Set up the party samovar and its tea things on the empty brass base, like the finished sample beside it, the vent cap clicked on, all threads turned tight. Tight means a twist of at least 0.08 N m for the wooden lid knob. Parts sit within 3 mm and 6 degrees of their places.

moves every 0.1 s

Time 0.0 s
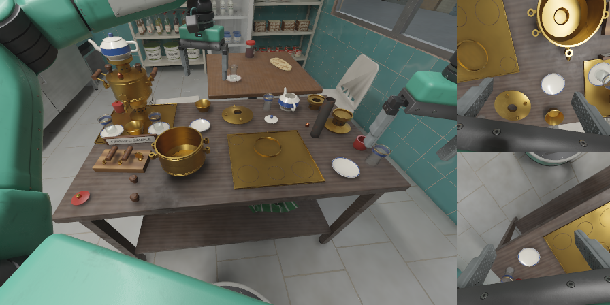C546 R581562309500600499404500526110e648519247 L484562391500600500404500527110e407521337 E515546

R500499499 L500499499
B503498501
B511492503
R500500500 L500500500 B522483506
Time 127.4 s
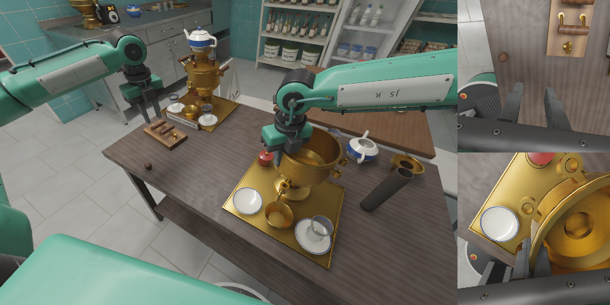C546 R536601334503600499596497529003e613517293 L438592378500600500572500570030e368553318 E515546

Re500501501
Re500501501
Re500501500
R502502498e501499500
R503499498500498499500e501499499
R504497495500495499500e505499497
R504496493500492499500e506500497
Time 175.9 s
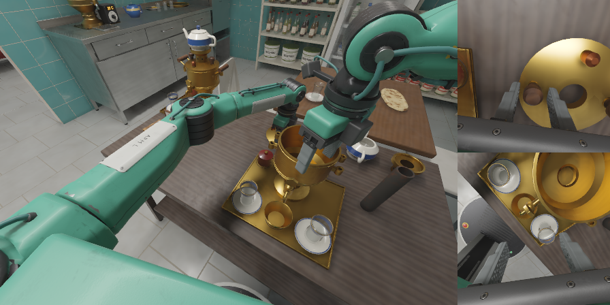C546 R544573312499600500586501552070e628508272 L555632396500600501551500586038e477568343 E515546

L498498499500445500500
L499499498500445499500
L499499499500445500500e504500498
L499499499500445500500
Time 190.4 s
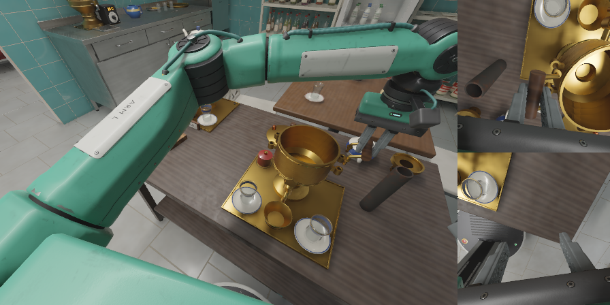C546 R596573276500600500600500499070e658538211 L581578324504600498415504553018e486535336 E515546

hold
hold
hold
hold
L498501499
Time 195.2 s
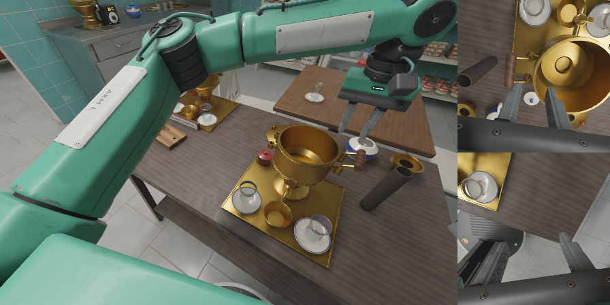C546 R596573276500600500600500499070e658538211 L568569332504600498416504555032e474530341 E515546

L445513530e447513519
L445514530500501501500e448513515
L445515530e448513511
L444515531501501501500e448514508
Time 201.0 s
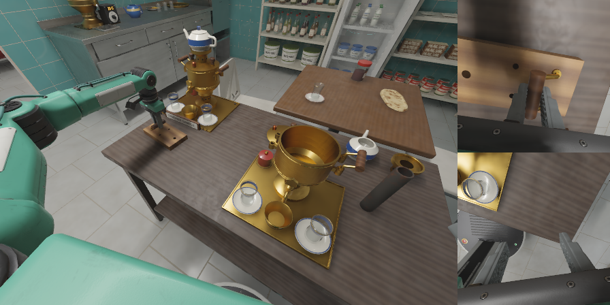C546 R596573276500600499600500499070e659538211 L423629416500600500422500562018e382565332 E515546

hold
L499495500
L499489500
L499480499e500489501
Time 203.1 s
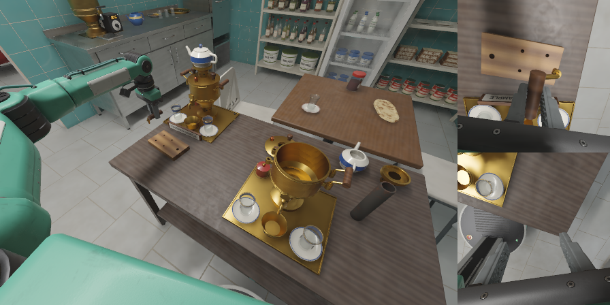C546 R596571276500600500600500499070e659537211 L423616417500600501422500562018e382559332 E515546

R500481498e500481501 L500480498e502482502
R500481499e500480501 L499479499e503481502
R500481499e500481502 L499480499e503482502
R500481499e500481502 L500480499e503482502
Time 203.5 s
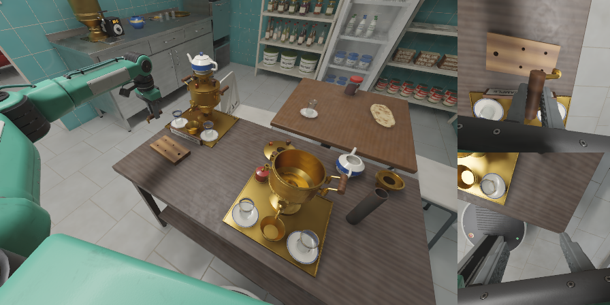C546 R596571276500600500600500499070e659538211 L422616416500600500422500562018e382559332 E515546

R500481499e500480501 L500480499e503481502
R500480499e500480501 L500480499e503481502
R500482499e500481501 L500482499e503483502
R500489498e501484501 L500488499e503485502
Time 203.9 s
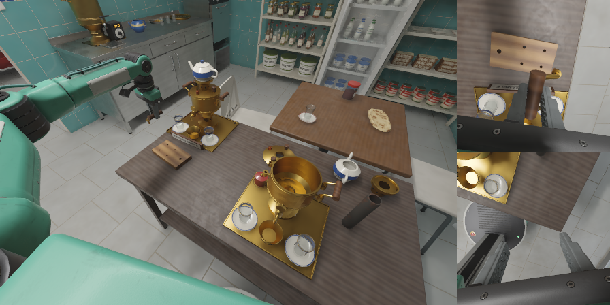C546 R597571276500600499600500499070e659538211 L422616417500600500422500562018e382559332 E515546

R500495498 L500494499
hold
hold
hold
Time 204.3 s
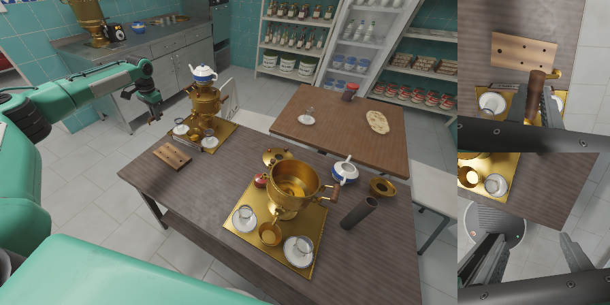C546 R597573275500600499600500499070e659539210 L423618416500600500422500562018e382560331 E515546

hold
B500500501
B500500510
B500499526
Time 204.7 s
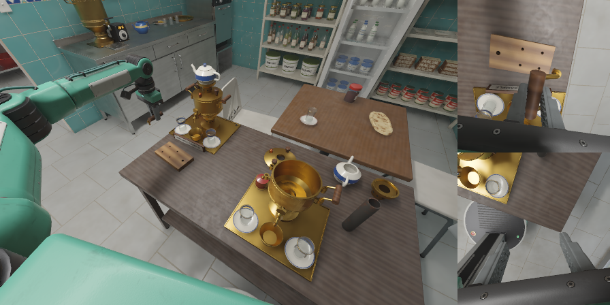C546 R596573276500600500600500499070e659539209 L422618417499600501422499563018e383560333 E515546

B500499543
B500499555
B500498560
B499498558
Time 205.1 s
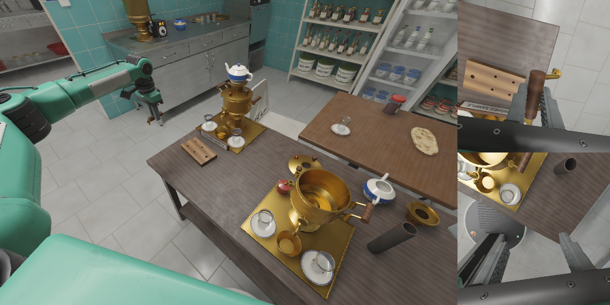C546 R597573275500600499600500499070e659539207 L423619416500600500422500562018e385560334 E515546

B499499551
B500499538
R500499499 B500499521
hold
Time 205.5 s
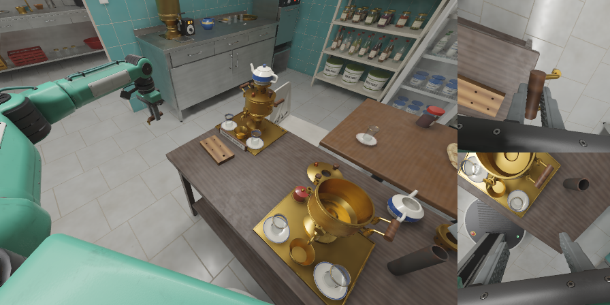C546 R597573276501600499600499499070e660539210 L423618416500600501422500562018e382560331 E515546

hold
hold
hold
hold
hold
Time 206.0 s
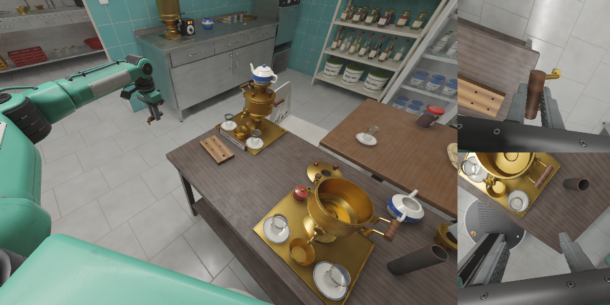C546 R596573276500600499600500499070e659539211 L423618416500600501422500562018e382560331 E515546

hold
E497500
E480497
E450493
E416488
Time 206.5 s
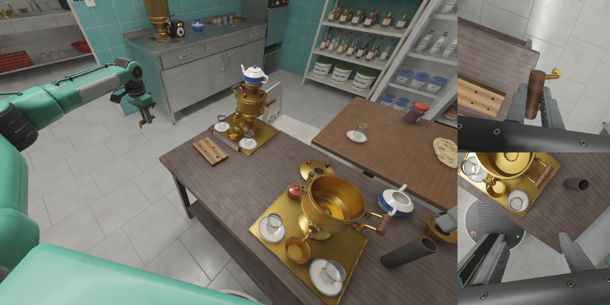C546 R593573283500600500600500507070e660539223 L408619410500600501417500556018e374560322 E511545

E390485
E380484
E388485
E413488
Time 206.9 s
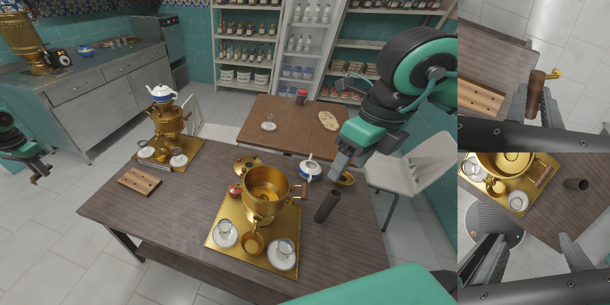C542 R557575319501600500585500553070e645540298 L335620346500600500401500511018e346562252 E483541

E447493
hold
hold
hold
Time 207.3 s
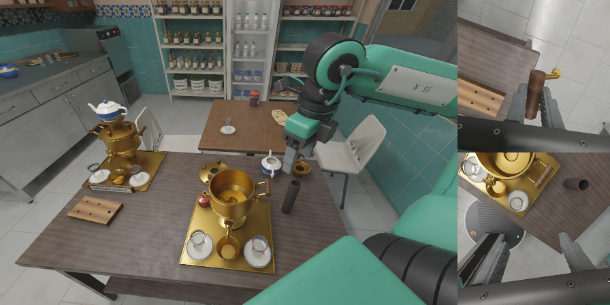C541 R540575328501600500574500567070e630541323 L317620314500600500400500493018e344562224 E473540

hold
hold
hold
R499500502500501500500 L507498501500504500500
R496503508500503500500 L516498504500509500500
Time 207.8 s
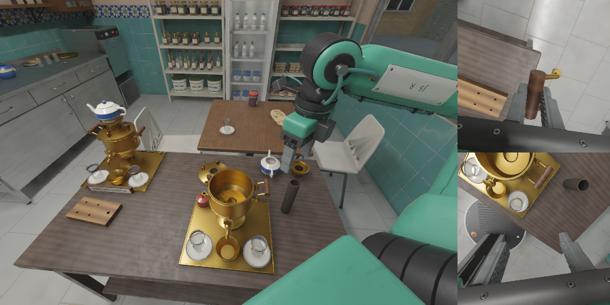C541 R539575329501600500575500566070e630540323 L319620314500600500400500497018e344562223 E473540

R490515520500507500500 L530497508500518500500
R483528531500511500503 L543496511500526499500
R479537539500514500500 L554496515500532499500
R477541543501516501503e477494521 L560495516500535499500e502497514
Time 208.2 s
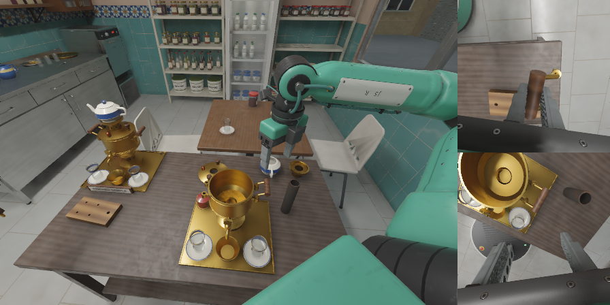C541 R532589344501600499585500552074e624539329 L339619319500600500408500538018e345563225 E473540

R475543545501516501500 L563495516499537499500e505495519
R475542545501516501500 L562494516499537499500
R475542545501517501500 L563495517500537499500
R475542545501516501509 L562495517500537499500
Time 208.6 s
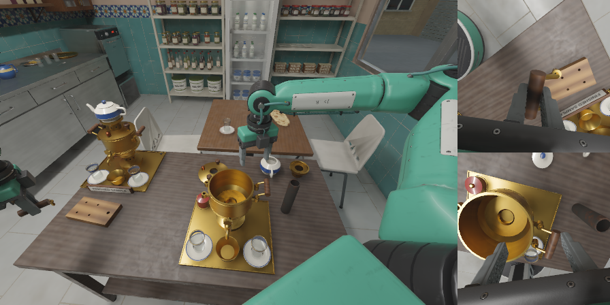C541 R521607363500600499596500529083e612538340 L366617327501600499442501582018e347561233 E473540

R475542545501516501500e461504526 L562495516500538499500e511498533
R475542546501517500500 L562495516499538500500e513495536
R475542545501517500500 L562494516499537500500e516497538
R475542545501516501500 L563495516500537499500e519499539
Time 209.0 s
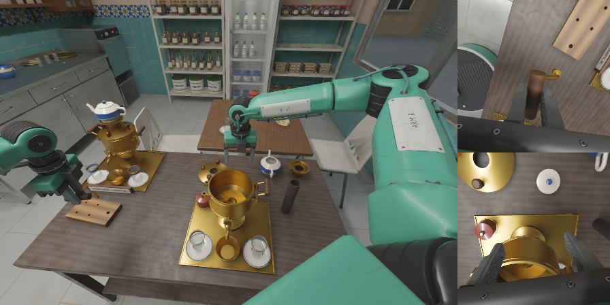C541 R510626383501600499600499505083e594541350 L393615334500600498497502600018e353560248 E473540

R475542545501516501500 L561495516500537499500
R474542545501516501500 L562495516500537500500
R474541544501516501500 L561496516500537500500
R475541543502516501500 L562495516499537500500e533497542
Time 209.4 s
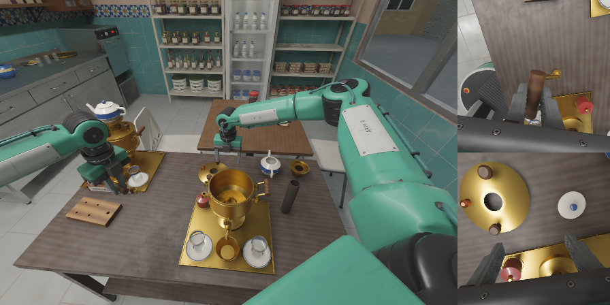C541 R499646403500600499598500481083e575551358 L421614341499600498552503586018e363560264 E473540

R479541535502514500500 L562495517499537500500e537496542
R485538525501510500500 L562495517500537500500e539496539
R492529514501505501500 L561495516501537500500
R497519505 L561494516501537500500
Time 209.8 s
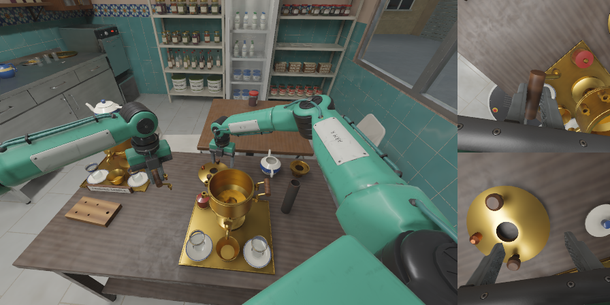C541 R494660412500600499595500469083e560563360 L448612348497600498590504544018e381557281 E473540

R499507500 L561494516500537500500
R499501499 L559497515500536500500
L547504512501529500500e539503521
L532512508501520500500e528506514
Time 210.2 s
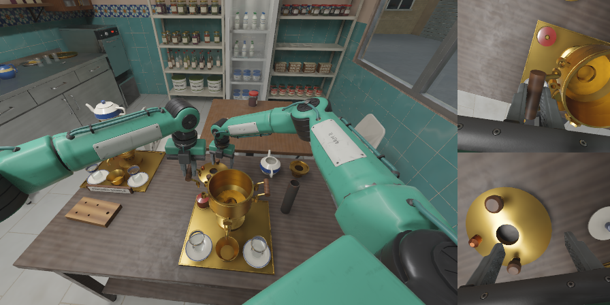C541 R493662413500600500595500469083e559565360 L471613355495600500600505497018e400558294 E473540

L515515503501510500500e514508507
L504514500500504499500e506507503
L500507499500501499500e502505501
L500501498
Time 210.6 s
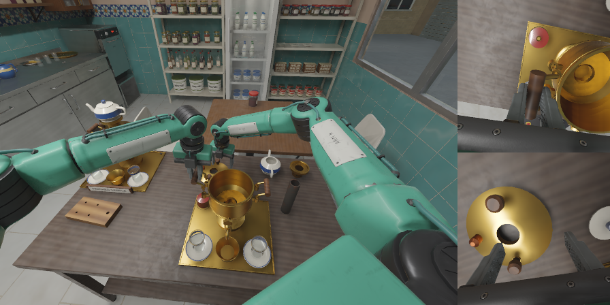C541 R493662413500600500595500469083e559564360 L474618355496600500600504491018e404560295 E473540

hold
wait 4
L499499498
hold
L499498498
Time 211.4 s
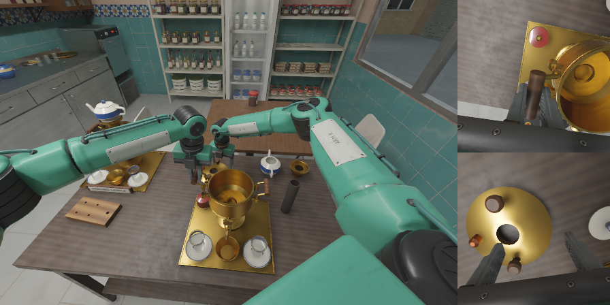C541 R493662413500600500595500469083e559564360 L473618355496600500600504491018e403560295 E473540

hold
hold
L499500499
L499501499
L500503499
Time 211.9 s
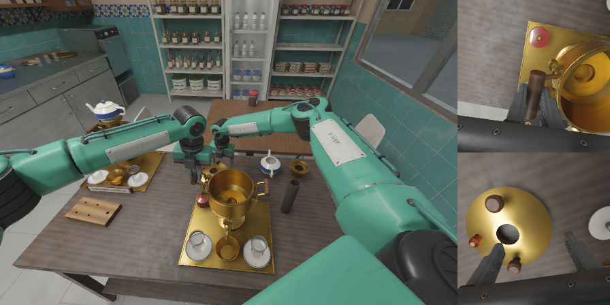C541 R493662413500600500595500469083e559564360 L473618355496600500600504491018e403560295 E473540

L500504499
L499504499501501500500
L499504499
L499504499
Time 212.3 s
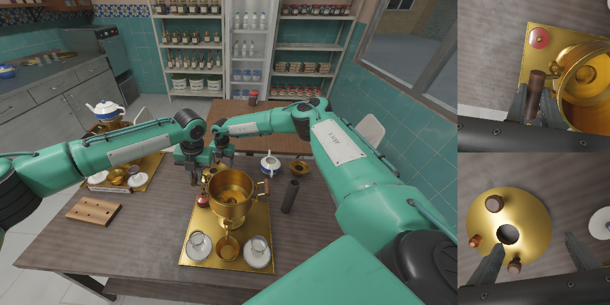C541 R493662413500600500595500469083e559564360 L473621355496600501599504490018e403562295 E473540

L500504499
L500504499
L499504498
L499505498
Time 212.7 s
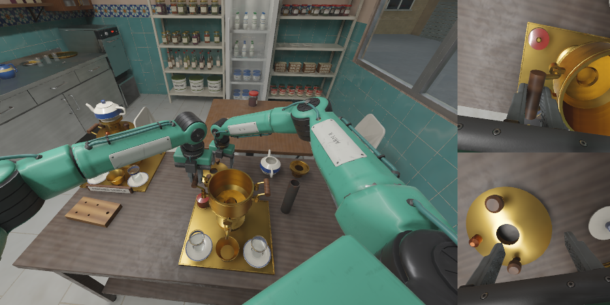C541 R493662413500600500595500469083e559564360 L473623356496600501599504490018e403563295 E473540

L499505498
L500504499
L499504499
L500504499
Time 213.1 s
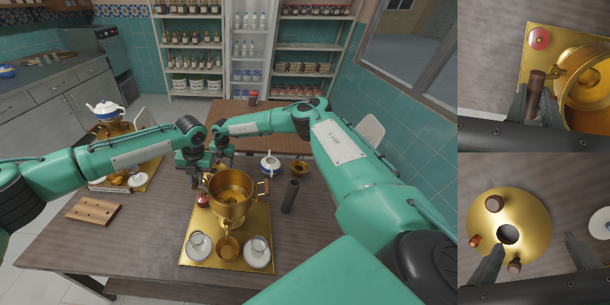C541 R493662413500600500595500469083e559564360 L473625356496600501599504490018e403565295 E473540

L500503499
L499499498
hold
hold
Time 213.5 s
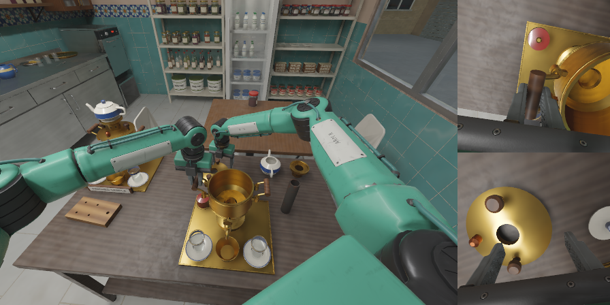C541 R493662413500600500595500469083e559564360 L473626355496600501599504490018e403565295 E473540

hold
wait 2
L500499499500500500514
hold
hold
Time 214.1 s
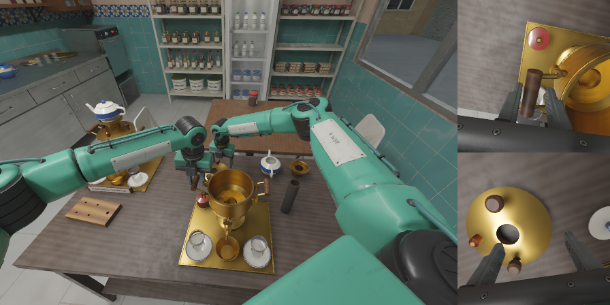C541 R493662413500600500595500469083e559564360 L473626356496600501599504490032e403565295 E473540

hold
L499498498
R500503498 L499492498
R500509497 L499483498
R500518497 L497471496
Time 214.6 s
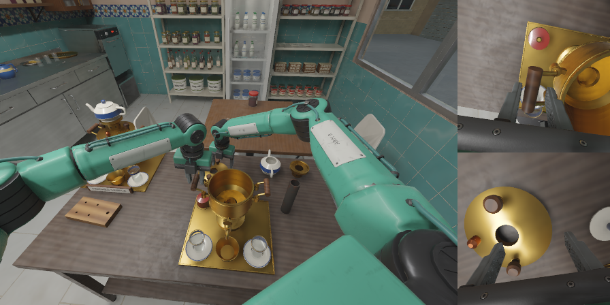C541 R494664412500600500595500469083e559565360 L473622355496600501599504490032e403563295 E473540

R500525498 L492463491500501500500
R500526498 L479470477500501499500
R500525498 L465482461499501498500e456491476
R499519499 L456491451499502498500
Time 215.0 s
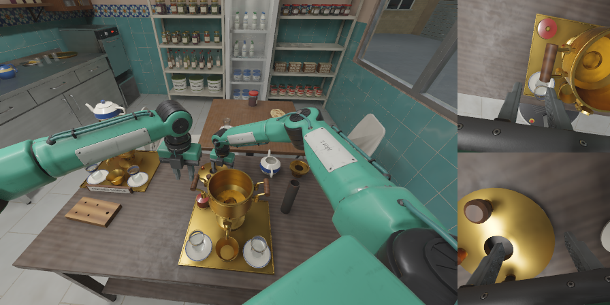C541 R494676412500600500595500469083e555573360 L464610346498600501599503489032e390557289 E472540

R499512499 L454496449499502499500
R500505499 L460501454499502499500
L467504462499502499500
R501499499 L479509476
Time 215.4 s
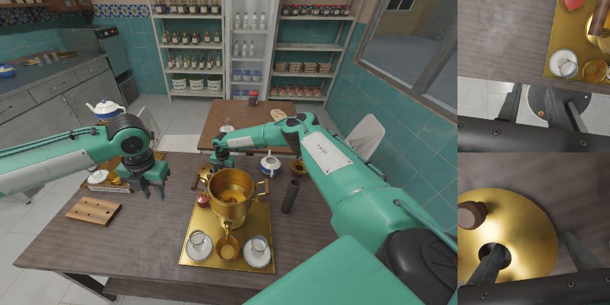C541 R494679412500600500595500469083e555575360 L447610328499600501599501486032e371558273 E473540

L491512489
L498509496
hold
hold
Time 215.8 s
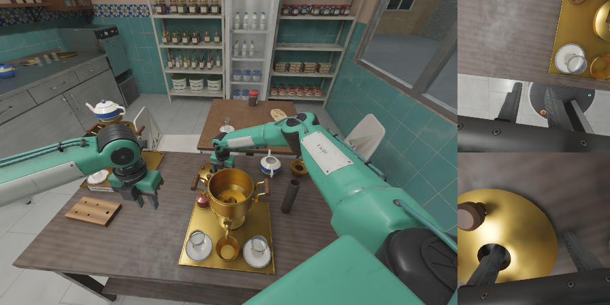C541 R494679412500600500595500469083e555575360 L444614325499600500599501486032e368561271 E473540

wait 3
R500498499 L501500499
hold
hold
L500499499
hold
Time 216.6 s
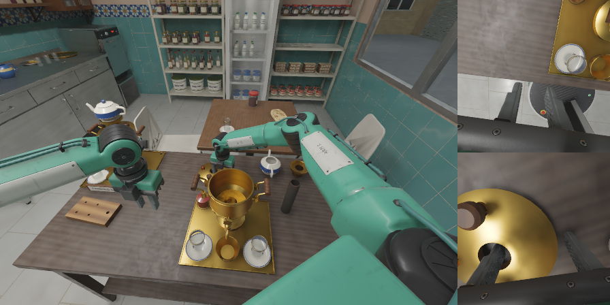C541 R494679412500600500595500469083e555575360 L445614325499600500599501486032e369561271 E473540

R500498499500500499465
hold
R500499499
hold
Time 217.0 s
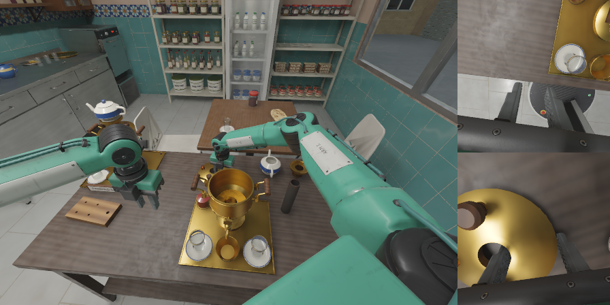C541 R494679412501600500595499469062e554575360 L445614325499600500599501486032e369561271 E473540

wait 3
R500492499
R500482499
R500465499
R500450498
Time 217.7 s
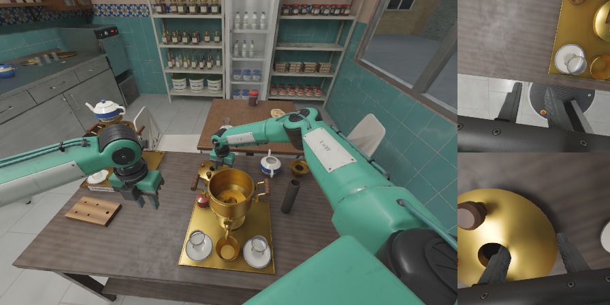C541 R494672412501600500595499469062e557570360 L445614325499600500599501486032e369561270 E473540

R500439498
R500433498500499501500e513464500 Le499501500
R500432496500497501500e514464498
R500433491500493501500e515468497
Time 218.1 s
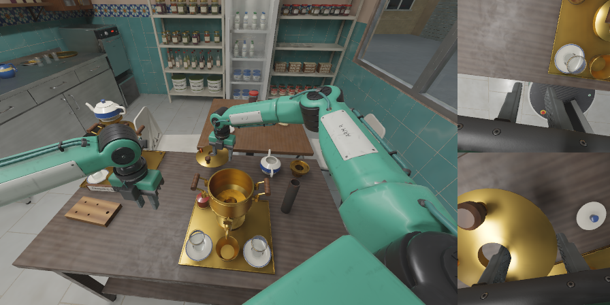C541 R495646412501600500596499471062e564555360 L445614325499600500599501486032e369560271 E473540

R503435481500482501500e520469495
R506442471500471500500e525472492
R509453461501460500500e529478491
R510465454500452500500e532486490
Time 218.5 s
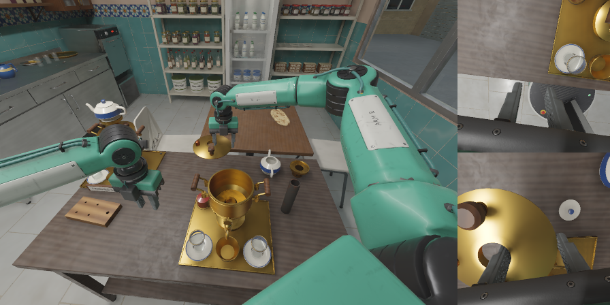C541 R497622401501600501599499512062e576542357 L445614325499600500599500486032e369561271 E473540

R510477451500449500500e529493491
R510487452500449500500e524497492
R510492451499448500500e523499492
R510494451499449500500e522501492
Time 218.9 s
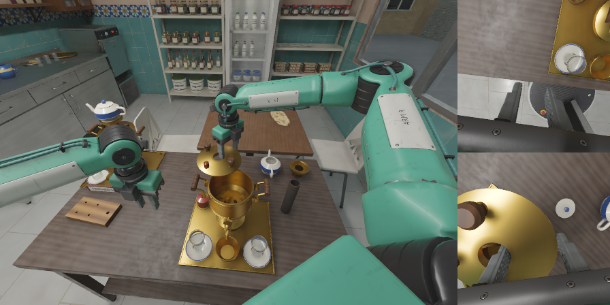C541 R502615380501600501561499579062e588540352 L445614325499600500599501486032e369561271 E473540

R509499456499455500500e517504494
R507504464499462500500e512506496
R503509478499477500500e506505499
R501511490499491500500
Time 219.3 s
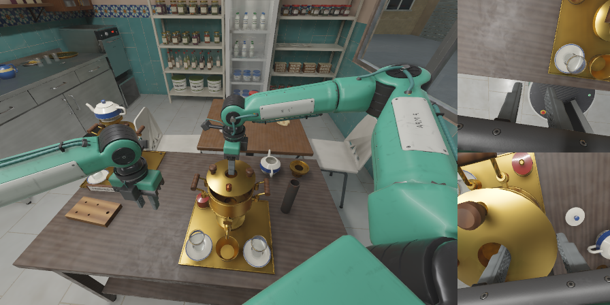C541 R505617366500600502511498599062e594541350 L445614325499600500599501486032e368561271 E473540

R500506496
hold
hold
R500497498499500500500
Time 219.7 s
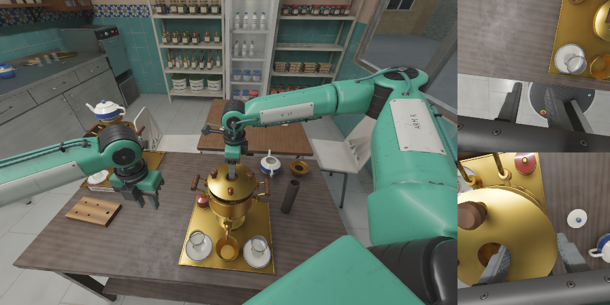C541 R505620365500600501509499600062e594542350 L445614325499600500599501486032e369561271 E473540

hold
R499500498498500501500
R498504498
R498508498498500500500
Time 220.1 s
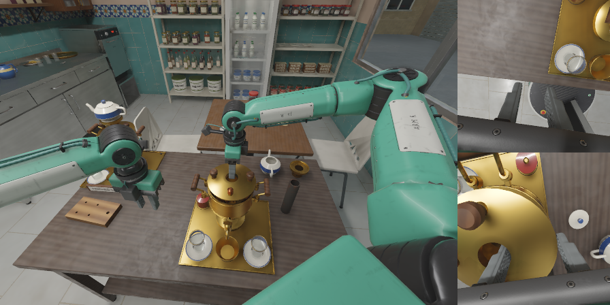C541 R505621365499600500509500600062e594543351 L445614325499600500599501486032e369561271 E473540

R498511497498500500500
R498511498
R499508498499500500500
R500503498
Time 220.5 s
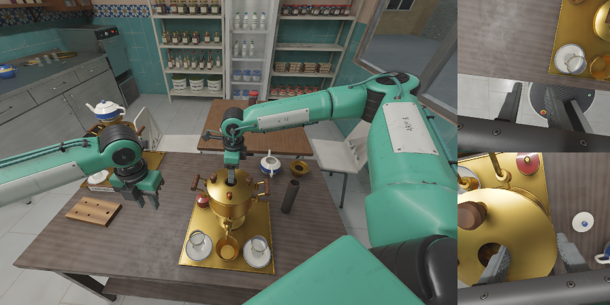C541 R504626365499600498509502600062e593545352 L445614325499600500599501486032e369561271 E473540

hold
R500499498
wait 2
R500500499500500500513
hold
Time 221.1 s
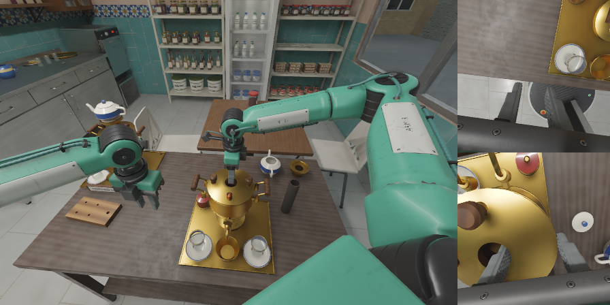C541 R504626365500600499509501600070e593545352 L445614325499600500599501486032e369561271 E473540

hold
hold
R499495498499500500494
R500488498
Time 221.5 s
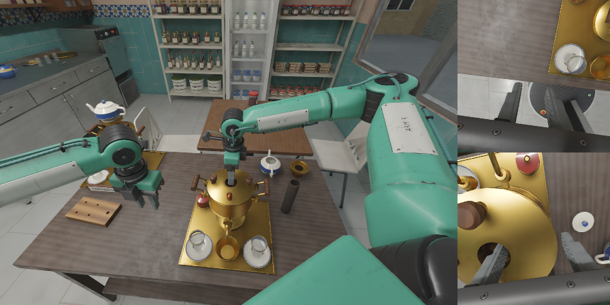C541 R504626365500600498509502600069e593545352 L445614325499600500599501486032e369561271 E473540

R500475498
R500459498e502484496
R509455498500502499500e509481492
R524463497500504497500
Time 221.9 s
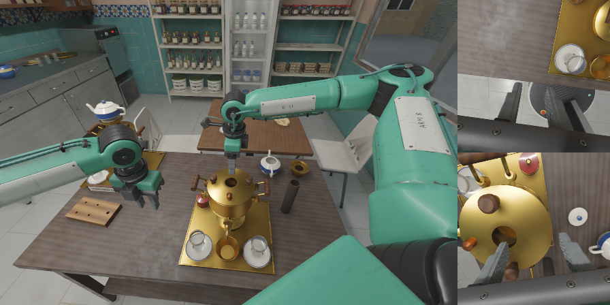C541 R506611365500600498510502599069e596540349 L445614325499600500599501486032e369561271 E473540

R541480497500507495500
R555502497499509494500
R563517496499510492500
R565521496499511492500e538516475
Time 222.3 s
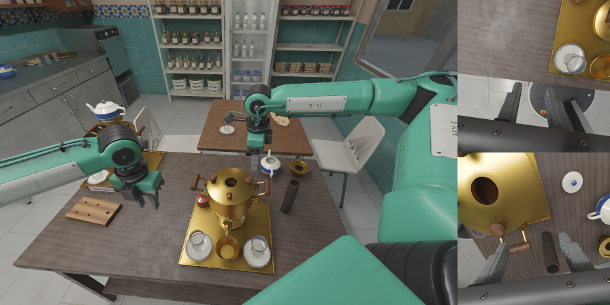C541 R528610364508600497523501597069e612543340 L445614325499600500599501486032e368561271 E473540

R565520495498511492500
R564520495498511492500
R557522495498510492500
R547524496498508494500
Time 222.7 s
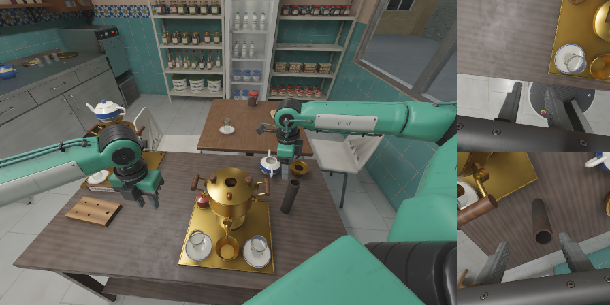C541 R555619362518598492539501592069e628552327 L444614325499600500599501486032e368561271 E473540

R531522497499505496500
R514518498
R503512499500501499500
R499504499500500499500
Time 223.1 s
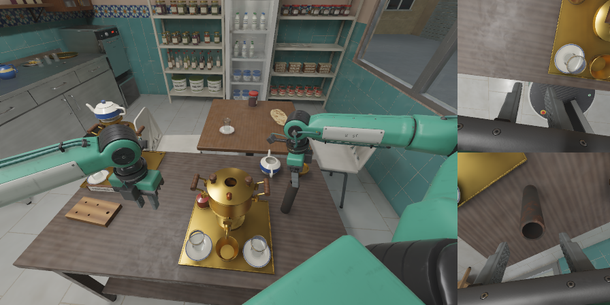C541 R563628361521597489543501590069e632556323 L444614325499600500599501486032e368561271 E473540

hold
hold
hold
R500504499
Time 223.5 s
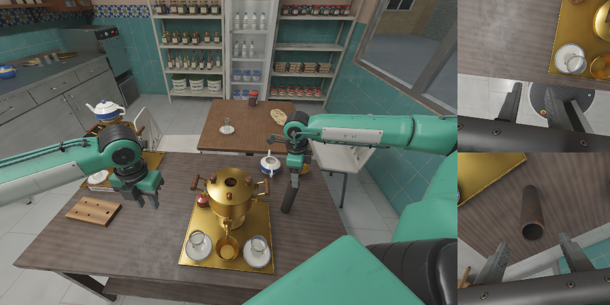C541 R563628361522597489543500590069e631555324 L444614325499600500599501486032e368561271 E473540

R500511499
R500519499
R500524498
R500520498
